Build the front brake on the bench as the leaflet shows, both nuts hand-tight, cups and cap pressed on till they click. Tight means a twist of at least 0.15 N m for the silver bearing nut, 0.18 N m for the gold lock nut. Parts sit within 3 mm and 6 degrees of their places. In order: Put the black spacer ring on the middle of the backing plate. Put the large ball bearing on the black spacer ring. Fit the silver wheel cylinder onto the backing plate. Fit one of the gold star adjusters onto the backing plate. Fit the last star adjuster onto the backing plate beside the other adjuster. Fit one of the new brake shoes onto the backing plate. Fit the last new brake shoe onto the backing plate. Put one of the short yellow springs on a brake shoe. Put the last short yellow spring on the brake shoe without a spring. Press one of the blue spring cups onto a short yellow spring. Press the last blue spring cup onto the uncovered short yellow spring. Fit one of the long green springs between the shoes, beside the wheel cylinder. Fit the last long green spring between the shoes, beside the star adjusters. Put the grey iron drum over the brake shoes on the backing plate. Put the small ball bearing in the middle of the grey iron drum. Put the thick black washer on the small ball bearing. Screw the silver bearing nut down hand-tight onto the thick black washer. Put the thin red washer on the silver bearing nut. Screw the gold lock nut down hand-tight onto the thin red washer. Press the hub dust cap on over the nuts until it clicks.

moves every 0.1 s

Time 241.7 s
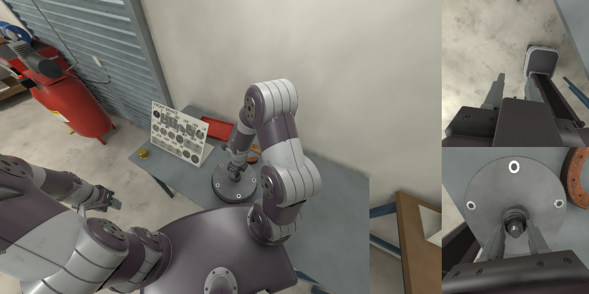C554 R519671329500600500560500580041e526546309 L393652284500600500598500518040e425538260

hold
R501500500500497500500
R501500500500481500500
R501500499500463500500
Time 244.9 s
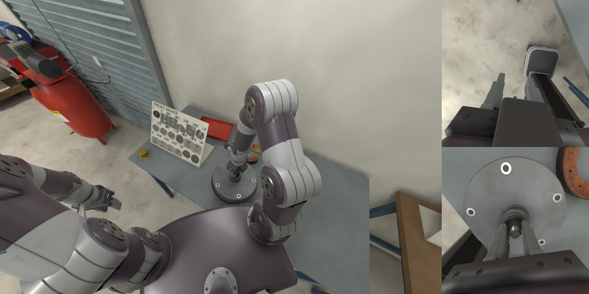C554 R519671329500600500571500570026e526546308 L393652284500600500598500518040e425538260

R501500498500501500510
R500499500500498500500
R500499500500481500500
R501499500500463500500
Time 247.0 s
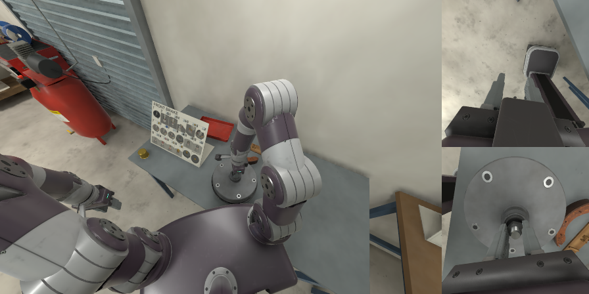C554 R519671329501600500495500600028e526546308 L393652284500600500598500518040e426538260

hold
R502499498500503500500
hold
hold
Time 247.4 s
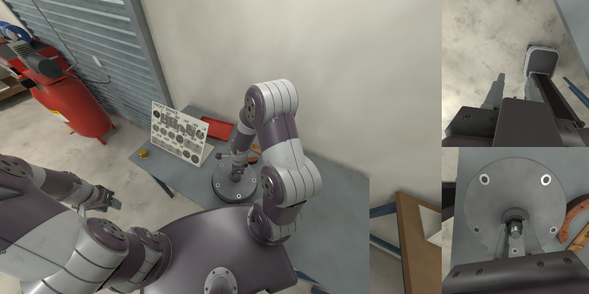C554 R519671329500600500499500600028e526546308 L393652284500600500598500518040e426538259

R502499498500501500515
R502499498500501500508
hold
hold
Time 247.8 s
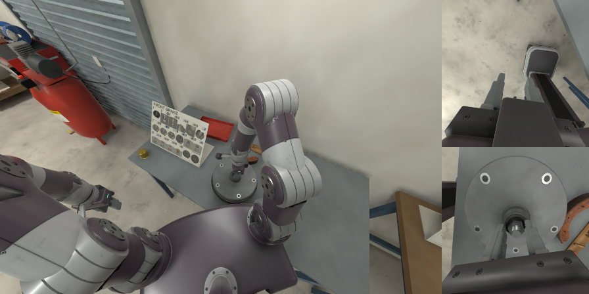C554 R520671329500600500500500600036e526546309 L393652284500600500598500518040e425538260

R500499500
R500496500
R500490499
R501481499
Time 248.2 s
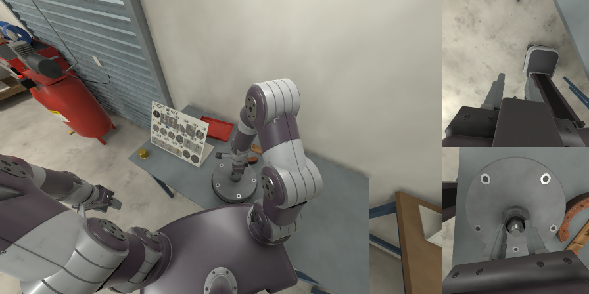C554 R519669329500600500500500600036e526545307 L393652284500600500598500518040e425538260

R503474500500501500500
R515476508500503500500
R528483515500505500504
R539488523499507500500
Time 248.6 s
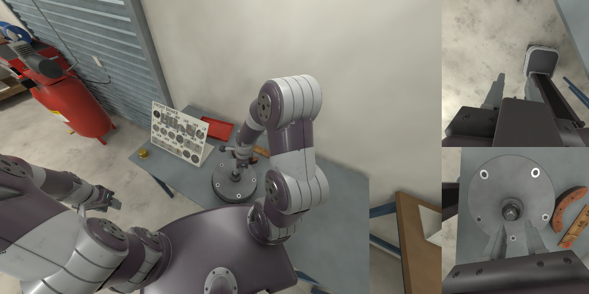C554 R525660332500600500504500600039e532540302 L393652284500600500598500518040e426538260

R543491527499509499500
R545498530500509499500
R544506531500509499500
R541515531500509499500
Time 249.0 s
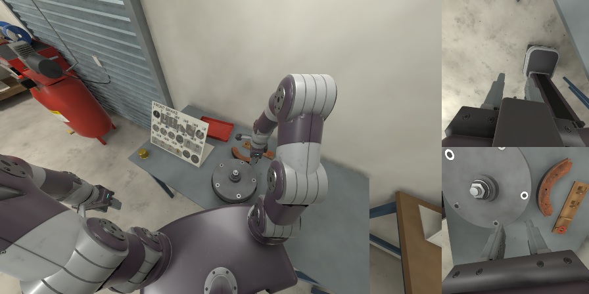C554 R542659344499600499517501599040e541542307 L393652284500600500598500518040e425538260

R537522531501509499505
R535527530501509499500
R534530530501508498500
R533531530501508498500
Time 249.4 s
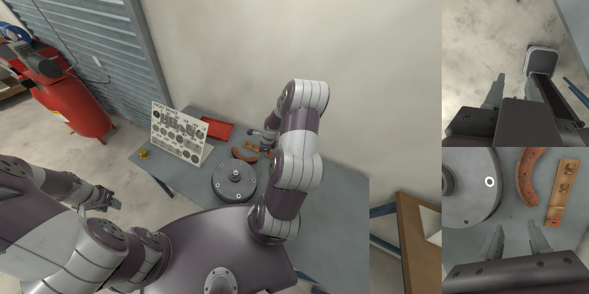C554 R557670357500600499529501596045e549553320 L393652284500600500598500518040e425538260

R533531529501509499500
R533531529501509500500
R532531529501509499505
R532531529501509499500
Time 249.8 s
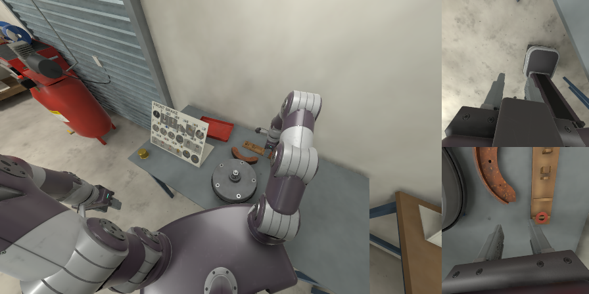C554 R570683369500600499541501591050e558568331 L393652284500600500598500518040e425538260

R531530528501509499497
R528527525501508499500
R524523521502506499500
R514513512502503499500
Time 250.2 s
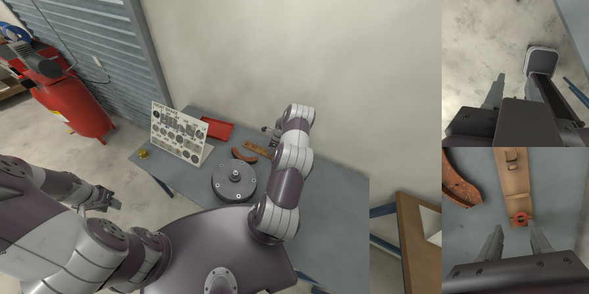C554 R581694379500600499551501586047e565584336 L393652284500600500598500518040e425538259

hold
hold
R500499499
R500502500
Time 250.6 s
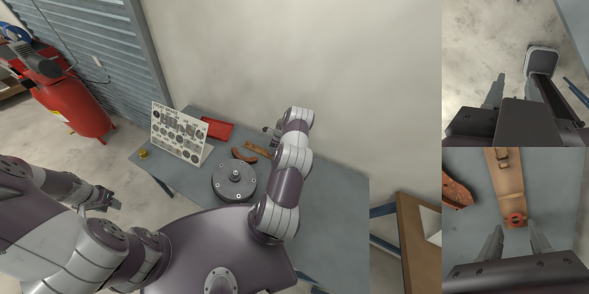C554 R583696381500600500552500586047e566586337 L393652284500600500598500518040e425538259

R500515500501500502500
R499527500501500504500
R499524498500500504500
R499512499
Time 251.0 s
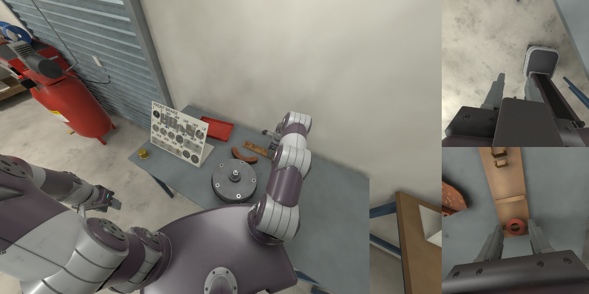C554 R582703381497600500552502586047e567594338 L393652284500600500598500518040e425538259

hold
hold
R499500498
R499500499500500500473
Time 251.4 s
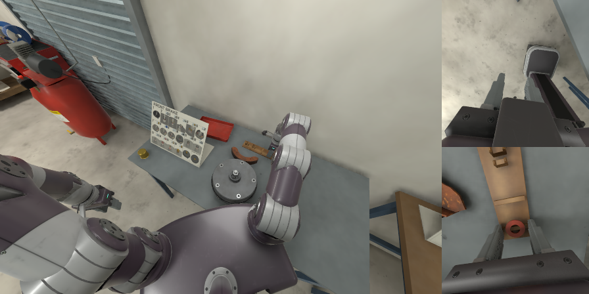C554 R582705381496600500552502586047e568594338 L393652284500600500598500518040e425538259

hold
R500500499500500500500
hold
R500499498
R500494498
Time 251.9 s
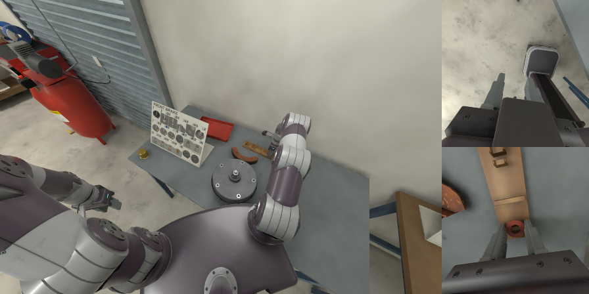C554 R582705381496600500552501586035e567594338 L393652284500600500598500518040e425538259

R500487499
R500474499
R499467499
R499476499
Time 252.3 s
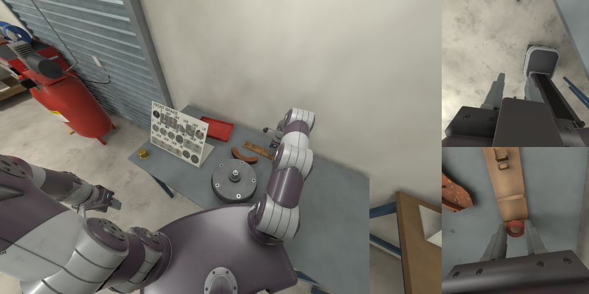C554 R582696381496600501552501586035e567587336 L393652284500600500598500518040e425538259

R499490499
R500498499
hold
R498498497
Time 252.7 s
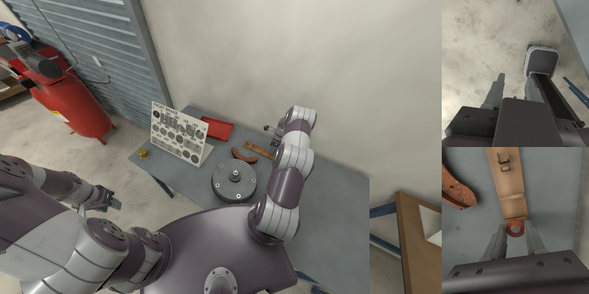C554 R582694381496600500552502586035e566585336 L393652284500600500598500518040e425538259

R488492487500500498500
R477484477499500496500
R468479469
R463477465
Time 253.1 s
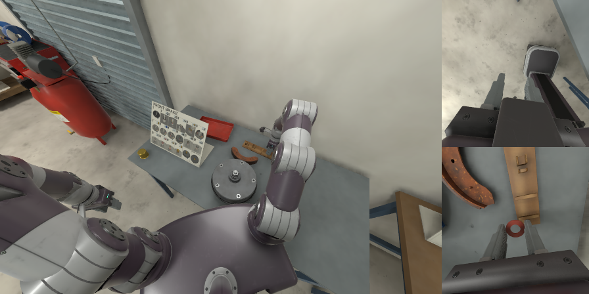C554 R576690375500600500552500586035e560575333 L393652284500600500598500518040e425538259

R461477464500500500500
R462477464
R462477464
R462477464500500501500
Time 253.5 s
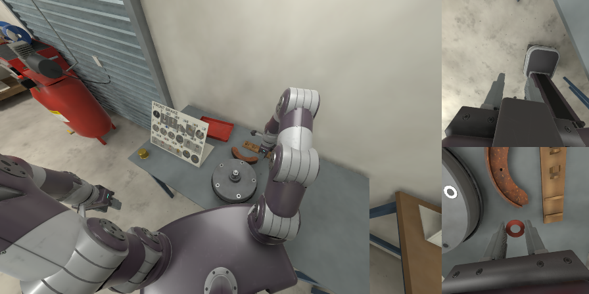C554 R558679359501600501552499586035e551560325 L393652284500600500598500518040e425538260

R462477464
R462477464500500501500
R462477464500500501500
R462477464500500501500
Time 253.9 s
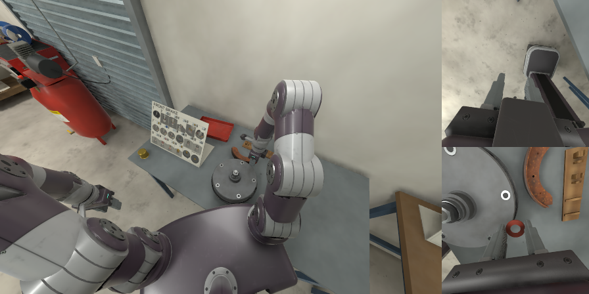C554 R544671346501600502552497586035e541548313 L393652284500600500598500518040e425538260

R462477464500500501500
R462478465500500502500
R466481469500500504500
R473484474499500506500
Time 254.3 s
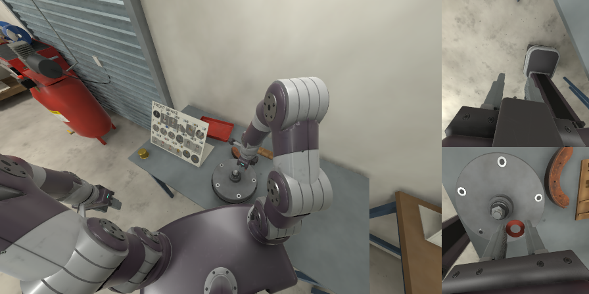C554 R527661331499600504552497585035e533540299 L393652284500600500598500518040e425538260

R483490484
R493495493
hold
R500499500500500501500
